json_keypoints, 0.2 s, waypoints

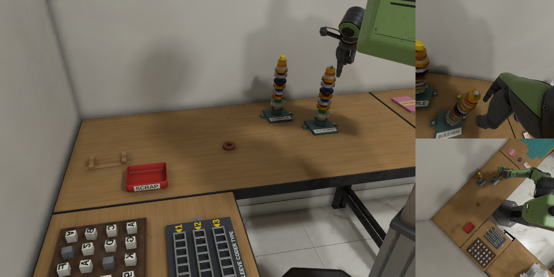R 362 -377 250, 0 -1 -100, 40 -92 1, 21, tips 15 20 124, 15 69 125, 7 44 74, -10 40 66. Base. Camera -160 684 704, 63 -53 -56, -66 -75 -2
{"arm": {"points": [361.4, -375.3, 369.6, 353.5, -357.9, 249.4, 369.8, -395.6, 249.9], "thumb": [15.1, 20.1, 124.0], "index": [14.7, 68.8, 125.0], "middle": [6.7, 43.6, 74.0], "ring": [-9.9, 40.3, 65.9]}, "base": [0.0, 0.0, 0.000]}

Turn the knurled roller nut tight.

{"arm": {"points": [387.1, -394.8, 369.0, 379.2, -377.6, 248.7, 395.2, -416.0, 249.3], "thumb": [14.9, 20.5, 123.9], "index": [14.7, 71.5, 124.9], "middle": [6.6, 43.9, 73.4], "ring": [-9.9, 40.4, 66.0]}, "base": [0.4, 0.0, 0.001]}
